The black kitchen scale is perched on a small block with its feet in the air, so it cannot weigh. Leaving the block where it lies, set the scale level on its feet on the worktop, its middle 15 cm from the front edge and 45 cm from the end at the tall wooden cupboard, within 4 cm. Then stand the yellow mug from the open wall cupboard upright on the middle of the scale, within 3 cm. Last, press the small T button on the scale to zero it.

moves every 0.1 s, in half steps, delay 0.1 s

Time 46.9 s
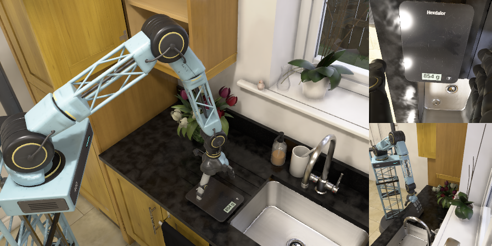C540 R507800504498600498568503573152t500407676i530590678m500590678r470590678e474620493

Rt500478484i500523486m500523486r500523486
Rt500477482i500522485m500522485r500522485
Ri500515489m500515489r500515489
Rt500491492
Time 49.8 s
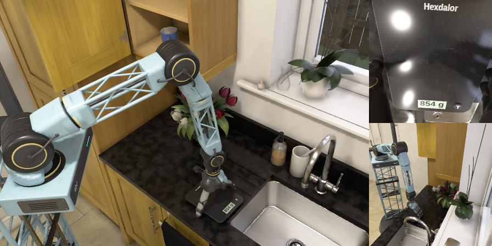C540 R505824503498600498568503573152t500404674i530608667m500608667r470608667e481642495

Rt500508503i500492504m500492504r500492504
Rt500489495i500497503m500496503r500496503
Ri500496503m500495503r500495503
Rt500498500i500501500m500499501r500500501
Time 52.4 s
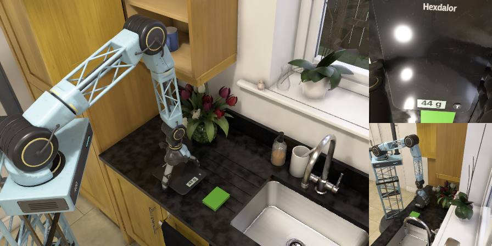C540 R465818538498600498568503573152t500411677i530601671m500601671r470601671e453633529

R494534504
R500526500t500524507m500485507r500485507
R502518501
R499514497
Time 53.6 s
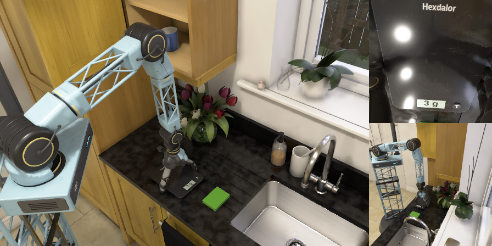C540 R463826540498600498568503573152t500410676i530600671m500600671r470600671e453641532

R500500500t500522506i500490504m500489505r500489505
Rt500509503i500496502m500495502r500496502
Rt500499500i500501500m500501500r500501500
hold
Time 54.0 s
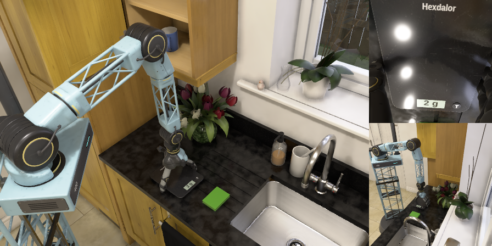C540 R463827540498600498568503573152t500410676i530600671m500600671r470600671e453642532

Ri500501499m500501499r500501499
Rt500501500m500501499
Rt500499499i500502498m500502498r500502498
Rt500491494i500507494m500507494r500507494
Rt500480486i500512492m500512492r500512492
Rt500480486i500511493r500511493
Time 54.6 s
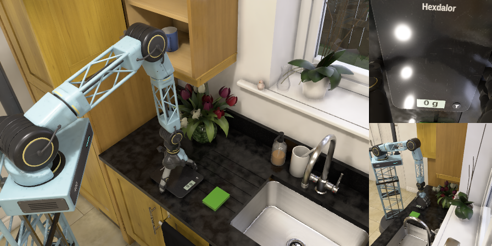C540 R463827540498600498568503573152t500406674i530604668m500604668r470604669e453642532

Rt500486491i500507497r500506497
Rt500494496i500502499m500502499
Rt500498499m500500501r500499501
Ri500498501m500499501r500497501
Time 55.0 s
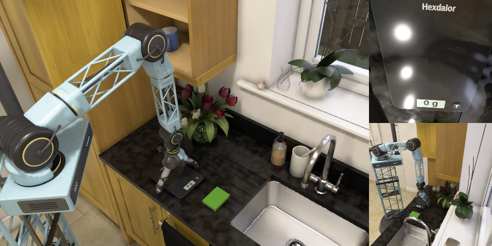C540 R463827540498600498568503573152t500387662i530614663m500614663r470613663e454642532

Ri500497501m500497501
R501492498
R501482498
R501468498
R498458499i500501500
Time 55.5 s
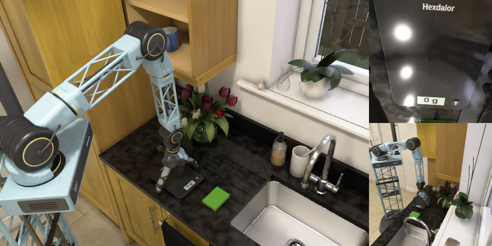C540 R463824540498600498568503573152t500387662i530610664m500610664r470610664e453640532

R500454500m500501500
R500456500
R500472500
R500488500
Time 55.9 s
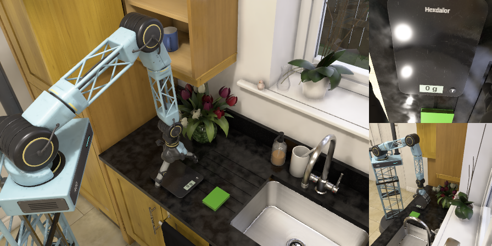C540 R463815540499600498568502573152t500387662i530612664m500612664r470610664e451631530

hold
hold
hold
hold
hold
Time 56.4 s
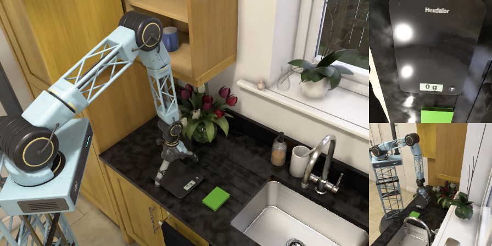C540 R463814540498600498568503573152t500387662i530611664m500612664r470610664e451630530

Re509500492
hold
hold
Re510500491
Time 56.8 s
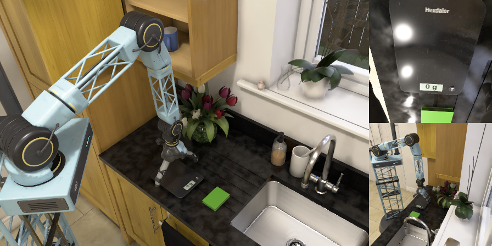C540 R463814540498600498568503573152t500387662i530611664m500612664r470610664e452630529

hold
hold
Re510500491
hold
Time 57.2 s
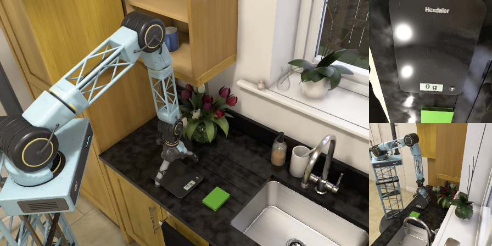C540 R463814540498600498568503573152t500387662i530611664m500612664r470610664e453630528

R501500498e510500489
Re510500489
hold
Re510500491
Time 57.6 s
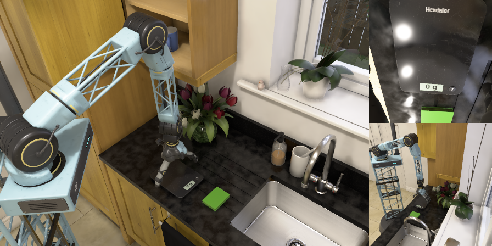C540 R463814540498600498568503573152t500387662i530611664m500612664r470610664e455630526

hold
Re513500487
Re513502487
Re516502484
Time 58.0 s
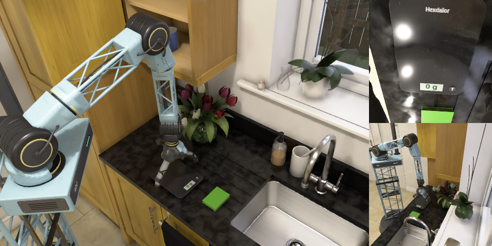C540 R463814540498600498568503573152t500387662i530611664m500612664r470610664e457630524

Re517502482
Re517502480
Re520504479
R499490502501498498500t500503502i500497503m500498502r500498502e506490489
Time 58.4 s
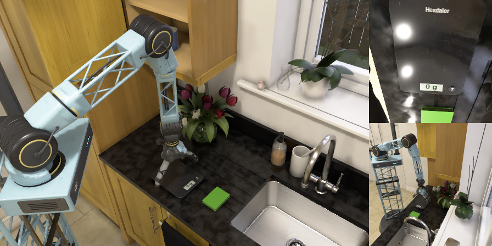C540 R463815540498600498568503573152t500387662i530611664m500612664r470610664e460631521

R495466509500492494500t500506505i500493506m500494505r500495505e472464514
R490438518501484490500t500509507i500490507m500491506r500491507
R485416526503480486500t500511508i500488508m500489508r500489508e408416547
R485404526501476484500t500512508i500488507m500489507r500488507e397408543
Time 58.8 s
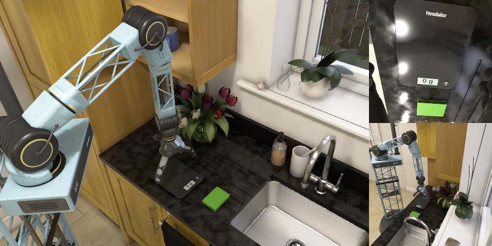C540 R462806542503600499562499578152t500393667i530604670m500605669r470604669e455624523

R485398526500474481500t500512507i500488507m500489507r500489507e395406528
R484394528500474481500t500511506i500489505m500488506r500489506e418406498
R482394528500474481500t500510504i500490503m500489504r500490504e453410465
R485394526500472481500t500508502i500490501m500490502r500490502e458412456
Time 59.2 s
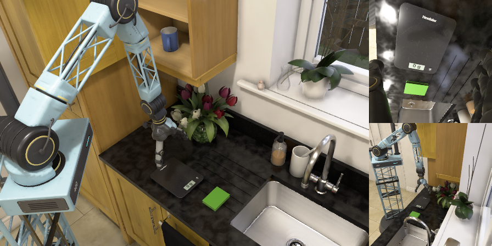C540 R459784549516599502546490588152t500406674i530590678m500591677r470591677e434604528

R487396525502472482500t500506501i500490500m500490500r500490500e445416462
R482396528502474482500t500502500i500490500m500490500r500490500
R481394530500474481500t500503500i500490500m500490500r500490500
R484394528500472481500t500506500i500490500m500490500r500490500
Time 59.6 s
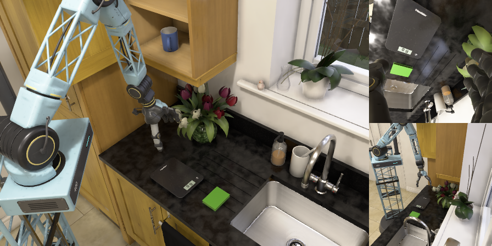C540 R456761555528596508526484595142t500412676i530577678m500578678r470578679e424586519

R487394527502472482500t500510500i500489500m500490500r500489500
R487396527502474482500t500511500i500489500m500489500r500489500
R486396529500474481500t500511500i500489500m500489500r500489500
R486396529500474481500t500510500i500495500m500495500r500496500
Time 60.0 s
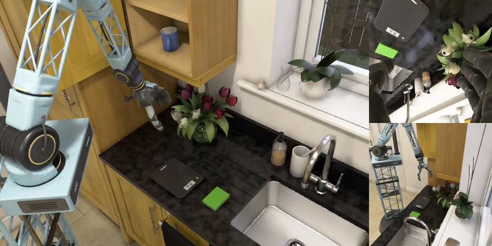C540 R453739561538591516504481598119t500423676i530563678m500565678r470564678e410571509

R487396532501474479500t500510500i500496500m500495500r500496500
R490396535502476475500t500510499r500497500
R491400539503476473500i500499500m500499500r500501500
R493404544501476471500t500508500i500494500m500494500r500495500
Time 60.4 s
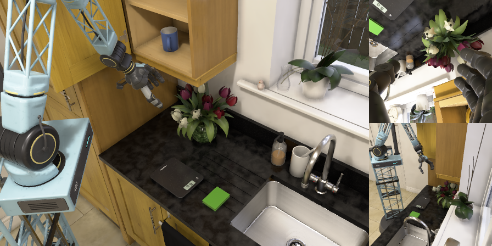C540 R451717568548584525482481597102t500434676i530558678m500559678r470559678e398560497

R498410550503478467500t500499500i500499500m500499500r500499500e457480473
R502418551503480465500t500502500
R503426554503482465500t500505500i500499500m500498500r500498500
R507432553504484463500t500503500i500502500m500501500r500500499
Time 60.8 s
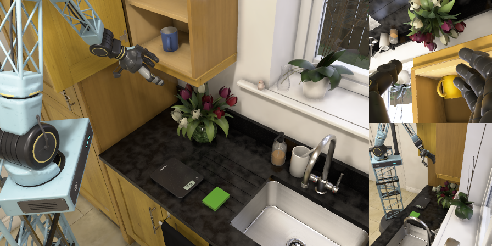C540 R451698579561571535463486592097t500437676i530557678m500557678r470558678e389555490

R509438554504486463500
R508446551503488465500r500501500
R508456545505488468500
R508464539505490472500
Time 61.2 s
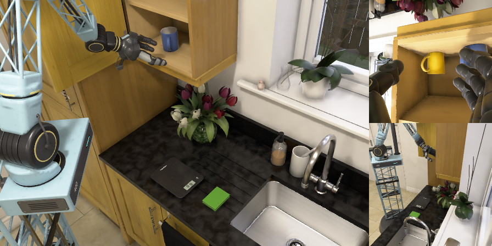C540 R453685590572554543452495587095t500440676i530558678m500558678r470558678e387555491

R507472530503492478500
R506480521503496486500
R501490509503498492500
hold
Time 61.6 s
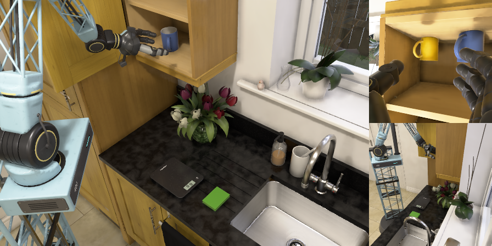C540 R454680596577543548447500585095t500440676i530558678m500558678r470558678e386556494

hold
hold
R524500504497498497500t500501500
R551498511494496492500t500504500i500498500m500498500r500498500
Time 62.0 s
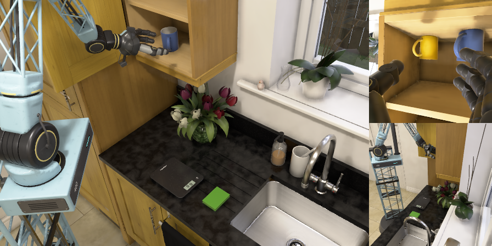C540 R454679595577542548447500585095t500440676i530558678m500558678r470558678e386557495

R576496518493494489500t500501500i500499500m500499500r500499500
R588494521494492487500t500503500i500498500m500498500r500498500
R589496524492492487500t500499500i500499500m500499500r500499500e529518527
R585498529493494489500
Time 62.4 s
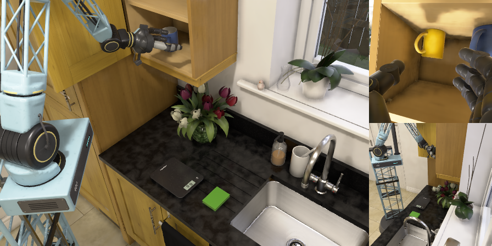C540 R470679600578538549444509582091t500442676i530557678m500557678r470557678e392559498

R576504538496496492500t500499500
R566510543498496495500
R558514547
R549514548
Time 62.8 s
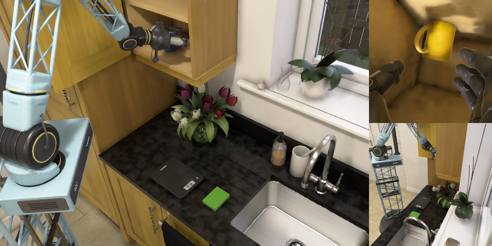C540 R484680607578536550442515580092t500441676i530557678m500556678r470556678e398564505

R541514546
R535514539
R529514533
R526514530
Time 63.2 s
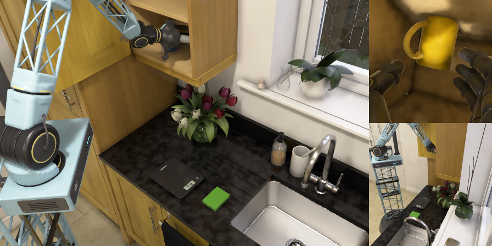C540 R494683617578536550442515580092t500441676i530557678m500556678r470556678e404571512

R524516527
R527518526e512526527
R525516525
R520514522
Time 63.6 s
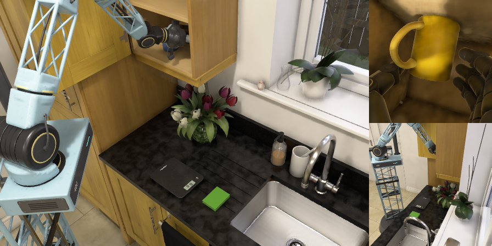C540 R500687623578536551442515580092t500441676i530557678m500556678r470556678e407576518

R511506512
hold
R499500497
R499500497
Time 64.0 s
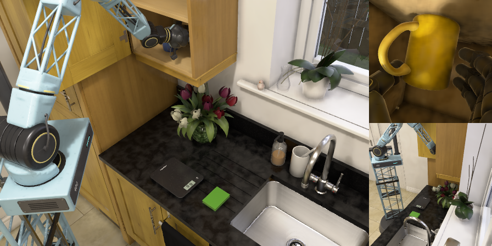C540 R502688626578536551442515580092t500441676i530557678m500556678r470556678e408579520

hold
hold
Rt500503500i500497500m500497500r500497500
Rt500506500i500493500m500493500r500493500
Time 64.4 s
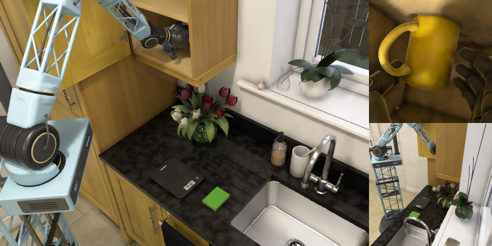C540 R502689625578536551441515580092t500441676i530556678m500556678r470556678e408579520

Rt500510500i500490500m500490500r500490500
Rt500511500i500489500m500489500r500489500
Rt500502500i500500499m500500499r500500499
Rt500510499i500496500m500498500r500498500
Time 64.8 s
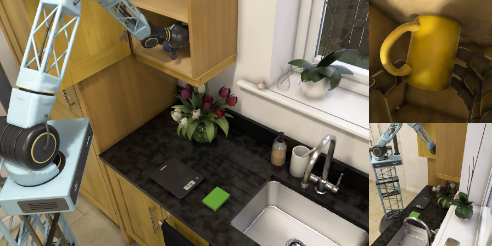C540 R502689625578536551441515580075t500447676i530549678m500546678r470546678e409579520

Rt500523496i500489499m500492499r500493499
Rt500530494i500484499m500487499r500487499
Ri500483498m500487498
Rt500532493i500475496m500479497r500487498
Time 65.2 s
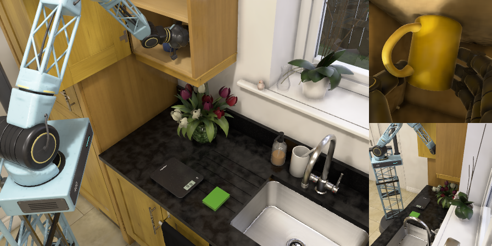C540 R502688625578536551441515580072t500452676i530550678m500547678r470541677e409579520

Rm500478497
hold
Rr500490498
R496496494
R486488485
R470478469
R457470452
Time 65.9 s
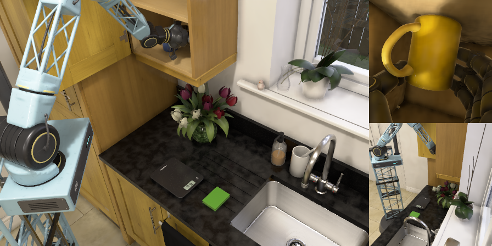C540 R501688624578536551441515580071t500452676i530549678m500546678r470539677e408578519

R440472440
R427476435
R417482434
R412484434
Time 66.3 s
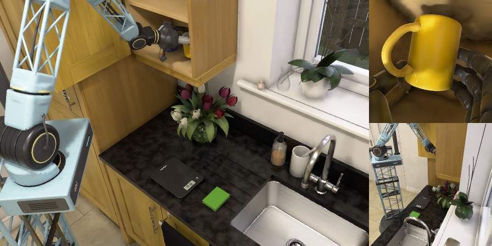C540 R489683613578536551441514580071t500452676i530549678m500546678r470539677e402569510

R414486431e452462456
R417488427
R420494424
R429498417
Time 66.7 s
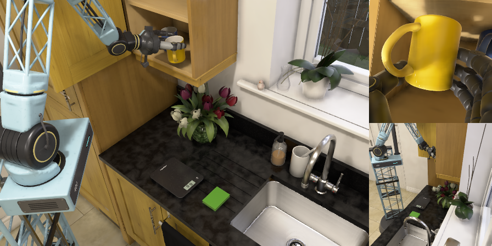C540 R471680598578536551441514579071t500452676i530549678m500546678r470539677e393560500

R437506411
R442516409
R452538416
R466566431
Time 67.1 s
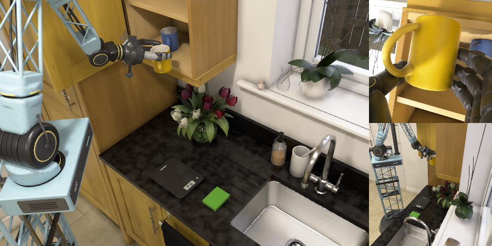C540 R458682580578536551441514580071t500452676i530549678m500546678r470539677e387555491

R485590451e520538572
R500604468
R506606477
R508604477
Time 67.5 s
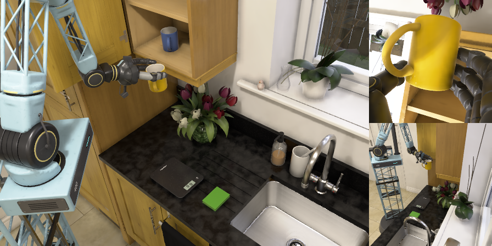C540 R453698569578536551441514580071t500452676i530549678m500546678r470539677e391562503

R508602475
R509602473e544594595
R509600473e539598589
R510598472e540602581
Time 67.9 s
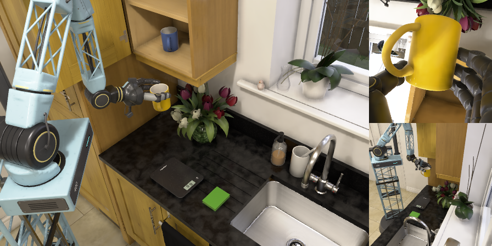C540 R455717565578536551442515580071t500452676i530549678m500546678r470539677e402579524

R512598466e544608574
R511596461e545612566
R512596460e545614560
R512596460e541618552
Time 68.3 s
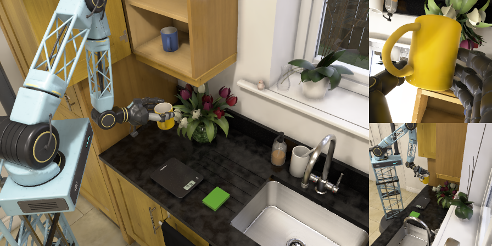C540 R457741558578536551442515580071t500452676i530549678m500546678r470539677e411602540

R511596461e540620545
R510598463e535624539
R509602467e533626532
R509606473e529624527
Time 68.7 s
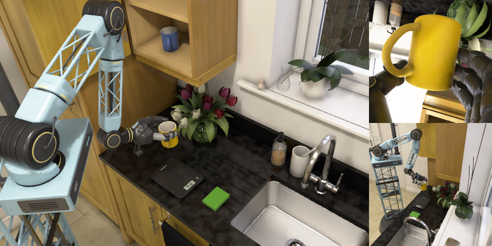C540 R460762550578536551442515580071t500452676i530549678m500546678r470539677e419627550

R509606480e521626520
R508604484
R506600487e507610511
R505590491e476594519
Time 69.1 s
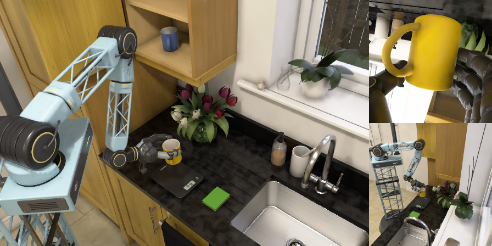C540 R462784545579535551442515580071t500452676i530549678m500546678r470539677e424654555

R502576494e461582521
R499558497e475560511
R499542497e490540503
R501522498e503516499
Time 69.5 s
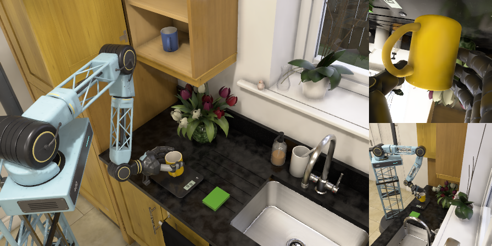C540 R463801544578535551441515580071t500452676i530549678m500546678r470539677e419672558

Re503502499
hold
hold
hold
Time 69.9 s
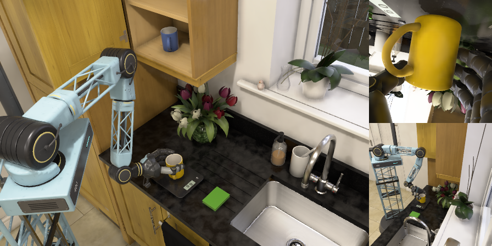C540 R463804544578536551442515580071t500452676i530549678m500546678r470539677e420674558

hold
R499500497
R498504499
R500506500
R500506500
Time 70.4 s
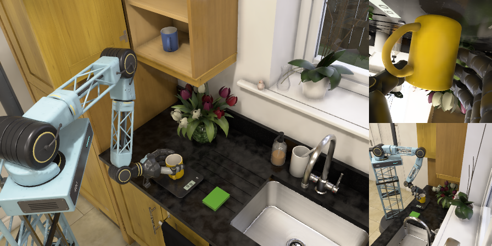C540 R463804544578536551442515580071t500452676i530549678m500546678r470539677e420675558

R501508498
R499508497
R500506500
R500506500
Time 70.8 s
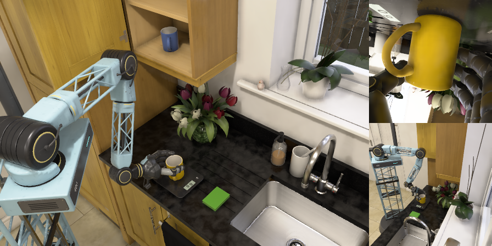C540 R463806544578536551442515580071t500452676i530549678m500546678r470539677e420677558

R500498500
hold
hold
hold
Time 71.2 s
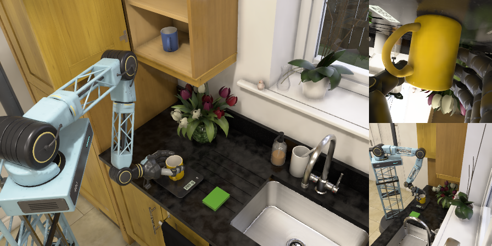C540 R463807544578536551441515580071t500452676i530549678m500546678r470539677e420677558

hold
hold
Rt500529494i500478497m500481497
Rt500514498i500489499m500491499r500496499
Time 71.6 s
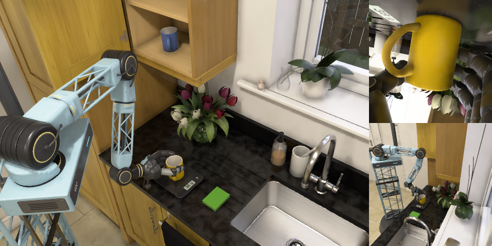C540 R463807544578536551442515580071t500452676i530549678m500546678r470539677e420677558

Rt500499500i500500501m500500501r500500501
Ri500501500m500501500r500501500
hold
Rt500501500i500501500m500501500r500501500
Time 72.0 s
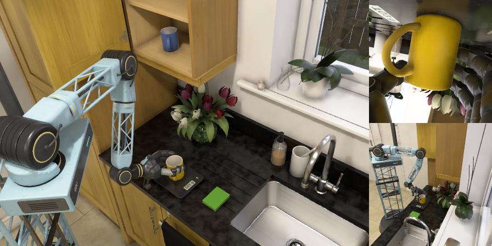C540 R463807544578536551442515580075t500449676i530551679m500548679r470540678e420677558

Rt500499500i500501500m500501500r500502500
Rt500495500i500505500m500505500r500507500
Rt500491500i500508500m500508500r500514500
Rt500487500i500510500m500510500r500517501
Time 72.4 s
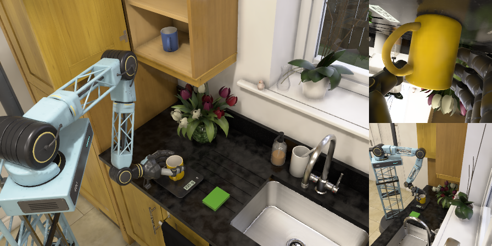C540 R463807544578536551442515580079t500448676i530552678m500550678r470542678e420677558

Rt500489500i500510500m500510500r500515500
Rt500494500i500506500
Ri500502500
Ri500499500r500502500
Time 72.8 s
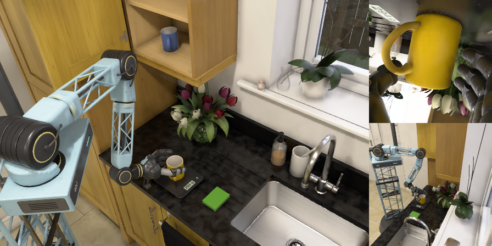C540 R463807544578536551442515580102t500436676i530564679m500561678r470560678e420677558

hold
Ri500498500
hold
hold
hold
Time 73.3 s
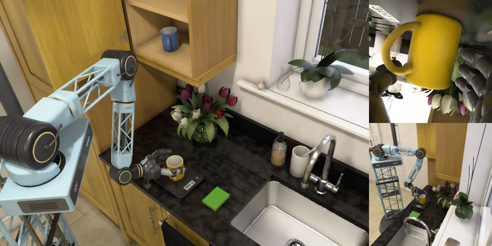C540 R463807544578536551442515580103t500436676i530562678m500562678r470562678e420677558

R499492497501502503500
R495478496499506508500
R491458495499510515500
R487442494499514521500
R488434492498516525500e506374487
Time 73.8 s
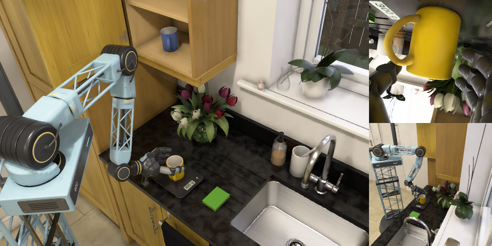C540 R462802543578540548444512582103t500436676i530562678m500562678r470562678e422669557

R491432490497518527500e500366481
R494438492497520527500e508370469
R509458492497522528500
R523480493498522531500
